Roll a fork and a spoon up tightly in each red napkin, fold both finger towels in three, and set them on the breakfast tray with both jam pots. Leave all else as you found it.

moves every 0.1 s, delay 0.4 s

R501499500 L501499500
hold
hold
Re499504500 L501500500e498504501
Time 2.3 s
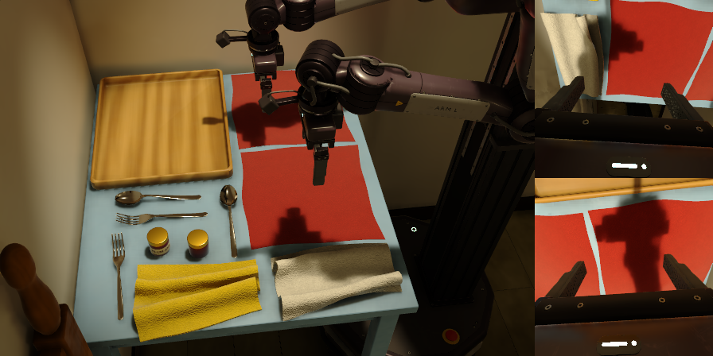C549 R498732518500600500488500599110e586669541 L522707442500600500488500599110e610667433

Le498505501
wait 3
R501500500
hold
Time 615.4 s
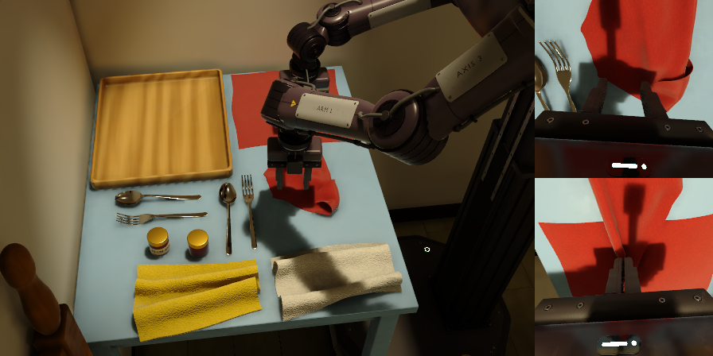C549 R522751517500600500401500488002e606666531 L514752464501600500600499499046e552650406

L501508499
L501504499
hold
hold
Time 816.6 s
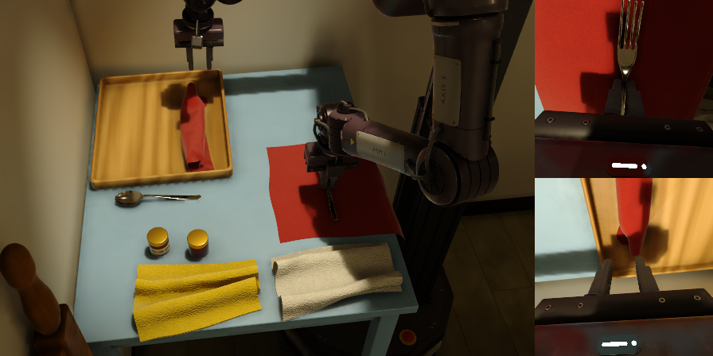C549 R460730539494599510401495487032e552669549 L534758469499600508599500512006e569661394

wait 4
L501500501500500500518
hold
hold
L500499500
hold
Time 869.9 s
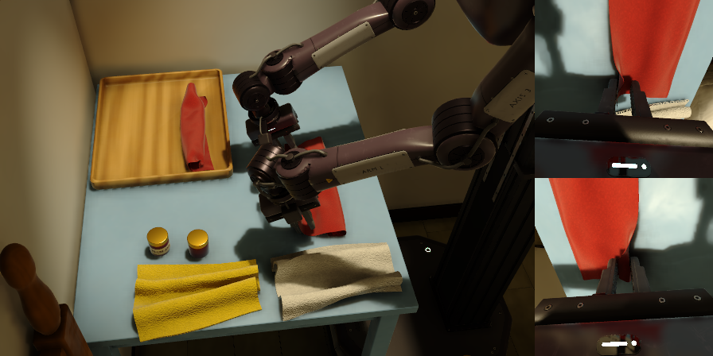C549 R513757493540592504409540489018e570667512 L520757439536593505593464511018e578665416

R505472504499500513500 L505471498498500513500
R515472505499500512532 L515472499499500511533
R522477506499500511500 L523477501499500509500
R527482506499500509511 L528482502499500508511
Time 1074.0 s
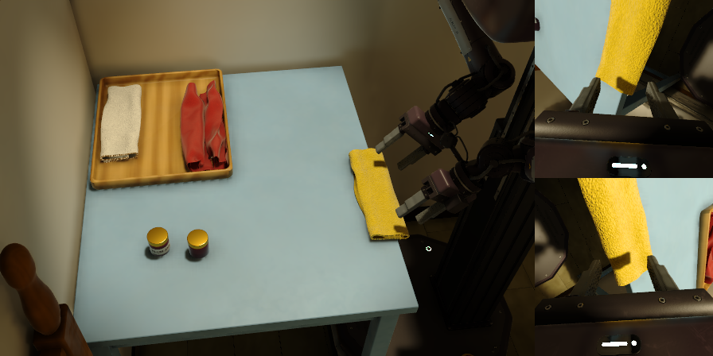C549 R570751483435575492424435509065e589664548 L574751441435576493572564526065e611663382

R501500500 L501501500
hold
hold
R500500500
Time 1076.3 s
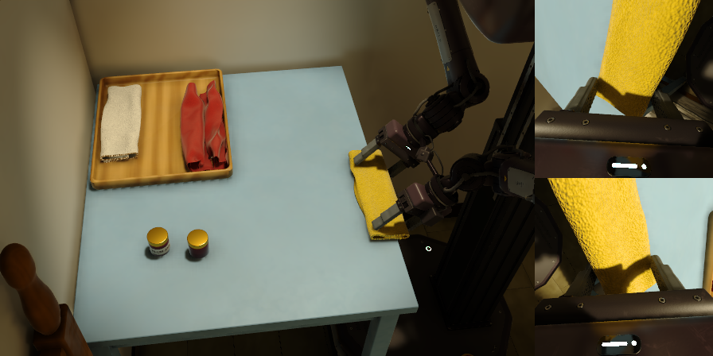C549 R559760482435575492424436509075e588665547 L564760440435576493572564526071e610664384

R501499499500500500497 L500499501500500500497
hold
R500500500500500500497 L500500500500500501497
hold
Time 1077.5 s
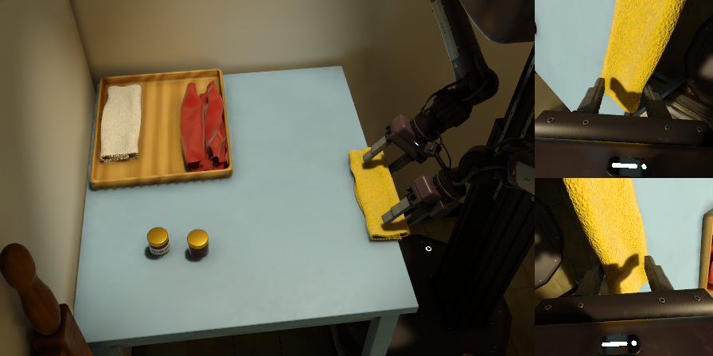C549 R562756481435575492424435509057e589665547 L567756441435576493572564526053e611664383

R501500500500500500497 L501500500500500500497
L500500500
R500499500500500500497 L500500501500500500497
hold
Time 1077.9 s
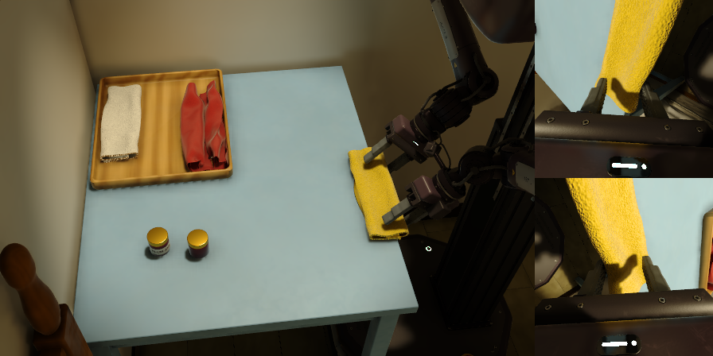C549 R562756481435575492424435509051e589665547 L567756441435576493572564526047e611664383

R500500500500500500497 L500500500500500500497
hold
R500500500500500500497 L501499500500500500497
L501499500
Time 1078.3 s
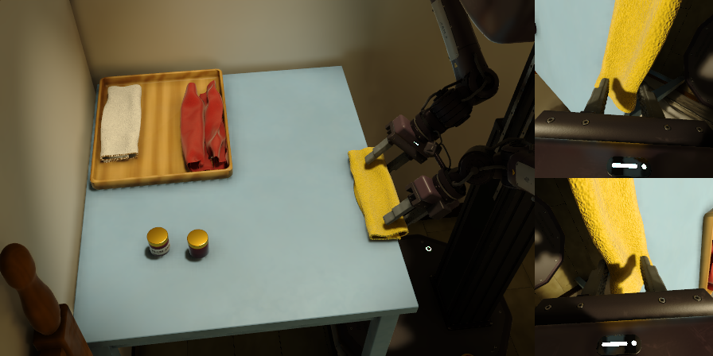C549 R562756481435576492424436509045e589665547 L567756441435576493572564526041e611664383

R501499500500500500497 L501500500500500500497
hold
R501500501500500500497 L500500500500500500497
hold
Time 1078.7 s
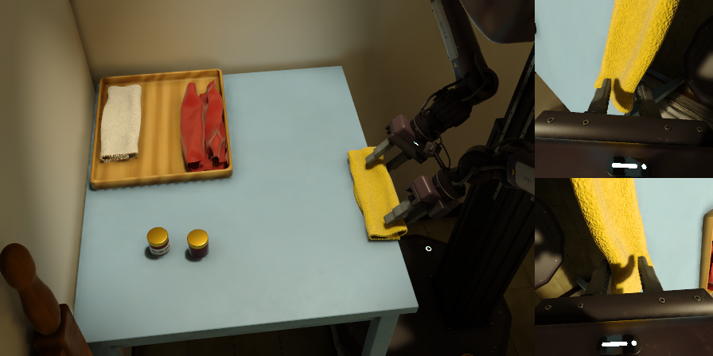C549 R562756481435576492424436509039e589665547 L567756441435576493572564526035e611664383

R500500500500500500497 L500499500500500500497
hold
R500500500500500500497 L501500500500500501497
hold
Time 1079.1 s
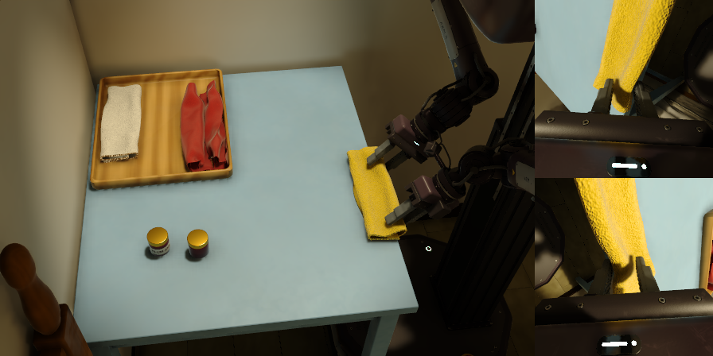C549 R562756481435576492424436509033e589665547 L567756441435576493572564526029e611664383

R500499500500500501497 L501500500500500500497
L500499500
R501500500500500500497 L500499500500500500497
hold
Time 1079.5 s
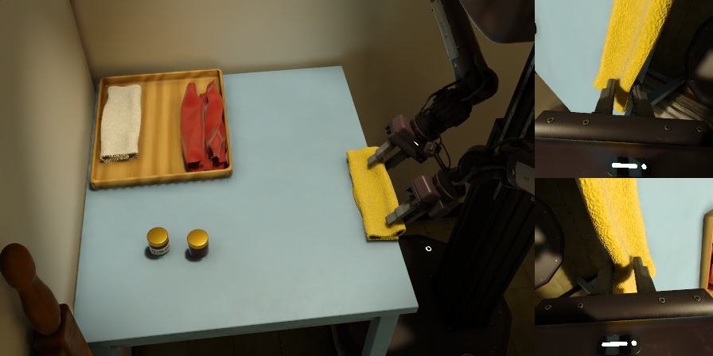C549 R562756481435576492424436509027e589665548 L567756441435576493572564526023e611664383

R501500500500500500497 L500500500500500500497
hold
R501499500500500500497 L500500500500499500497
hold
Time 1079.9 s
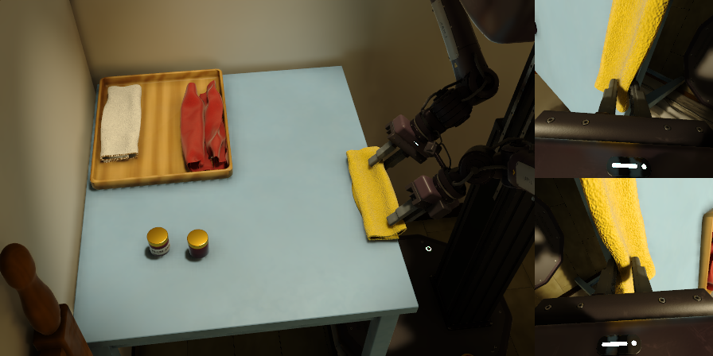C549 R562756481435575492424435509021e589665547 L567756441435576493572564526017e611664383

R500500501500500500497 L501500500500500500497
hold
R500500500500500500497 L501499500500500500497
hold
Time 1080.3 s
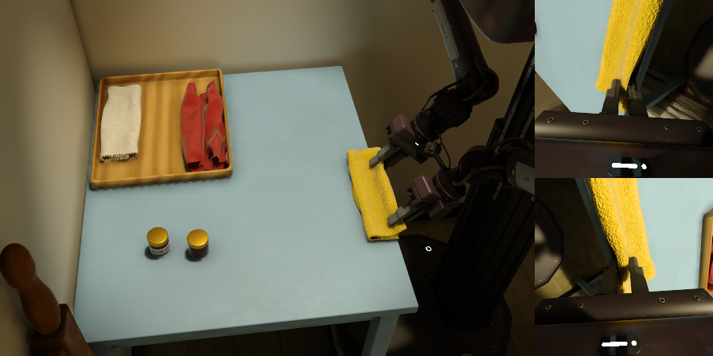C549 R562756481435575492424435509015e589665547 L567756441435576492572564526011e611664383

R500500500500500500497
hold
hold
L500500500500500500506
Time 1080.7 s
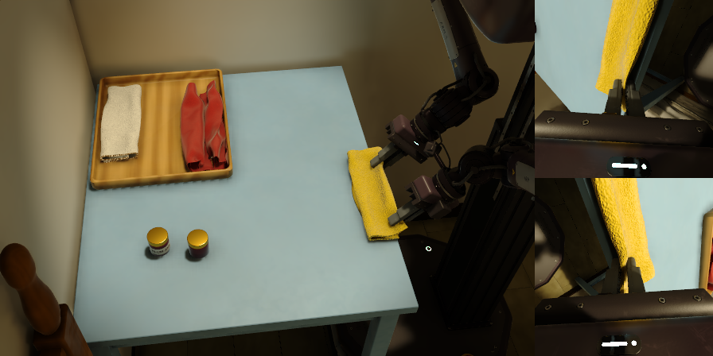C549 R562756481435575492424436509009e589665547 L567756441435576493572564526006e611664383

hold
hold
L501500500499500500506
hold
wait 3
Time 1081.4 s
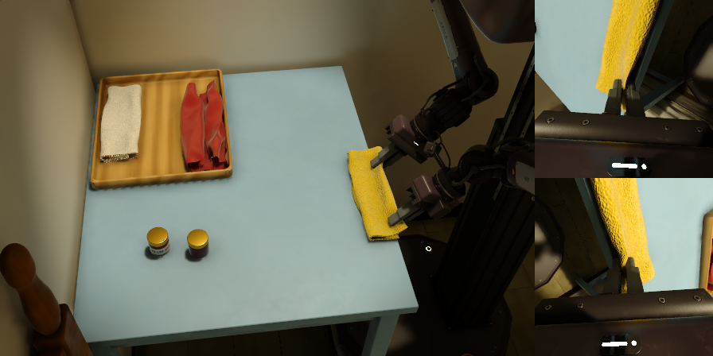C549 R562756481435576492424436509007e589665547 L567756441435576493572564526006e611664383

hold
hold
L501500499
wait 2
R500499500 L500499500
R500495500 L500495499500500501500
R499490501500500501500 L499490499e496498496
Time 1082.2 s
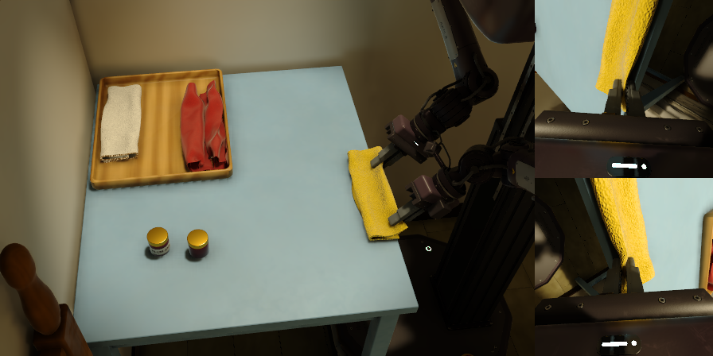C549 R562756481435576492424436509007e589665547 L567756441435576492572564526007e611664383

R498484501500500502500 L498484500500500502500
R496480500500500503500 L495480499499500503500e504498495
R494479499500500504500e505499504 L495479499499501504500e510498496
R493478499501499505500e511498505 L493479499498501505500e512497497
R491478499501499506500e511497505 L490479499497502506500e511497499
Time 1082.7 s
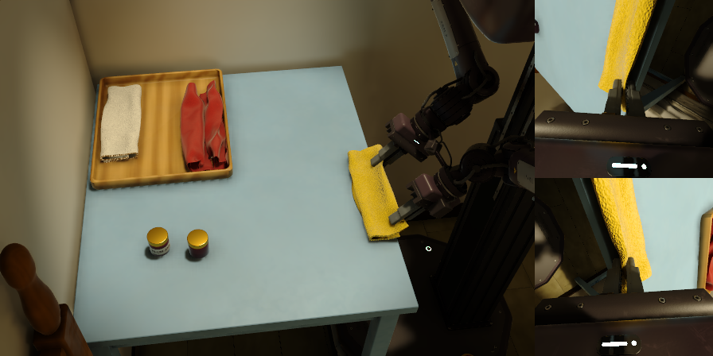C549 R562754481435575492424435509006e588664548 L567754441435575492572565526007e611664382

R487480499501498507500e509498504 L487480498497502506500e510497499
R484483499502498507500e508499503 L484483498497502506500e509498499
R482486498502498506500e508499501 L482486498497502506500e508499501
R481489497501499506500e507499500 L480489497497501507500e507499502
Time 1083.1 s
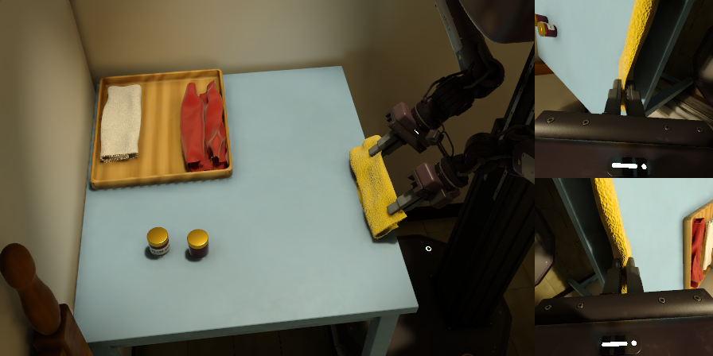C549 R559745481431572491428431508006e590663551 L564745440431572492569569524006e614662380

R479491498501499507500e506500499 L479490497498501507500e506500503
R478492498501499507500e506500499 L479492497498501506500e505500503
R478493498501499506500e505500498 L478493497498501506500e504501504
R478494498501499505500e505500498 L478494497497501505500e503501504
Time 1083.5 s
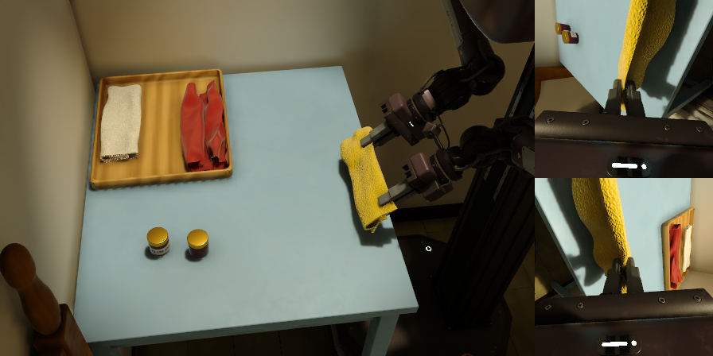C549 R554738480425566491434425504006e594662552 L559738440426566491564574519006e618661380

R478495497501499505500e504501497 L478495497498501504500e498502503
R478496498501499505500e503501497 L477495498498501504500
R478496498501499504500e499501497 L477496497498501504500
R478496498500499503500 L478497497499501503500
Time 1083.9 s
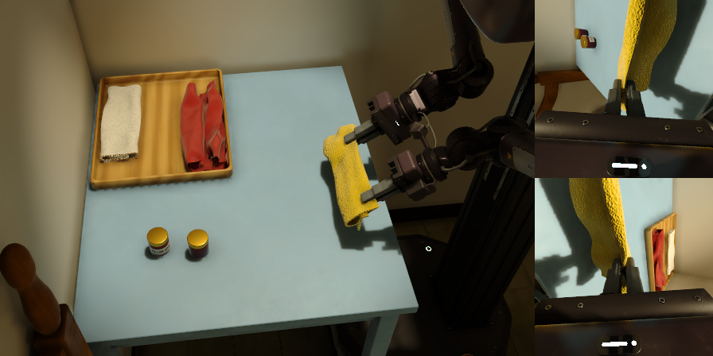C549 R543734479419558491442419502006e596662552 L548734438419558491556581515006e620661381

R478496497500499503500 L479497497499501503500
R478497498501500503500 L479496497499500503500
R479497498501500503500 L479496497499500503500
R480497498500500503500 L480497497499500502500
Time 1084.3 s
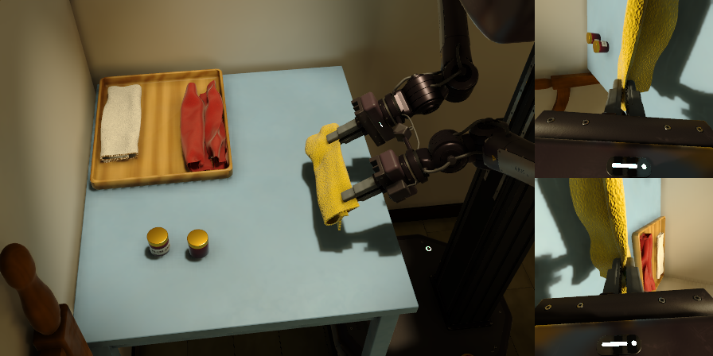C549 R534733478416553490447415500006e597663550 L539732438416553490552585512006e617662382

R481498498500500502500 L481498498499500502500
R484498499 L484499498
R489499499501499501500 L489499499499500501500
R495499500 L495499499
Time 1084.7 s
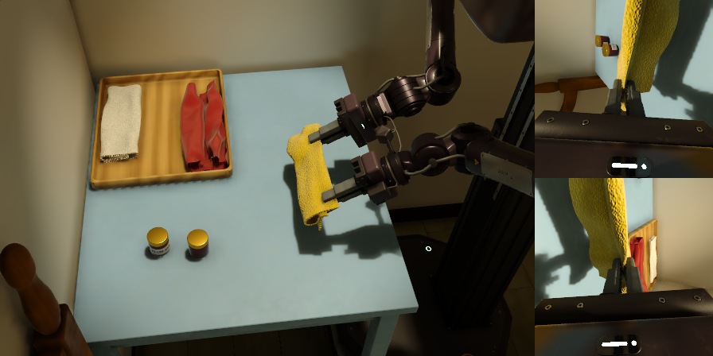C549 R523731477414549490451413499006e593664549 L528731436413549490548587510006e613663383

R499499500500500501500
hold
hold
hold
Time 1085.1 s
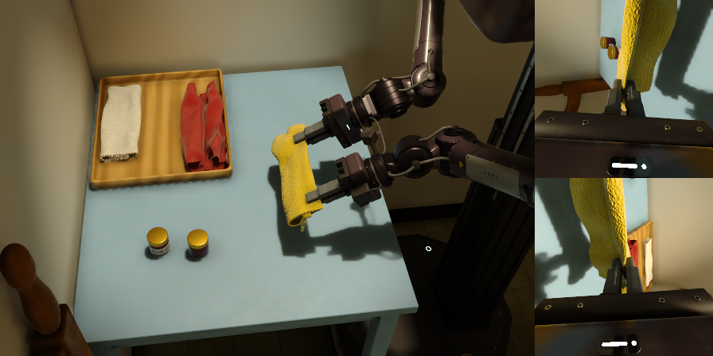C549 R516730476413548490452412499006e590664548 L521731435413547490547588510006e610664384

hold
hold
R494497501500499500500 L495497501
R487495501500498500500 L489495501500499499500
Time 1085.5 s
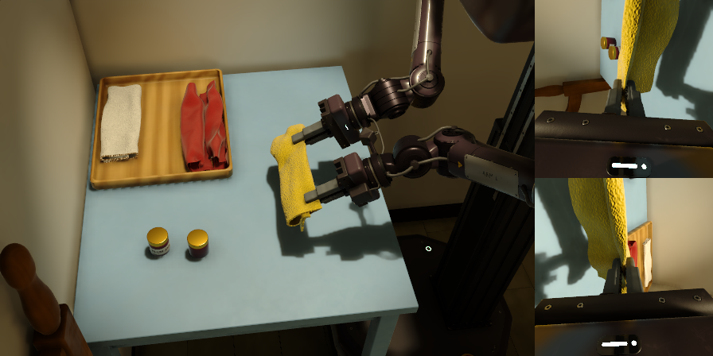C549 R515731476412547489453412498006e590664547 L520730435412547489546588509006e610664384

R480493502501497499500 L483493502500497499500
R475492502501497498500 L479491503500496499500
R472490502500496499500e481494511 L478490503500496499500
R471490501500496499500e480493512 L478490503501496499500
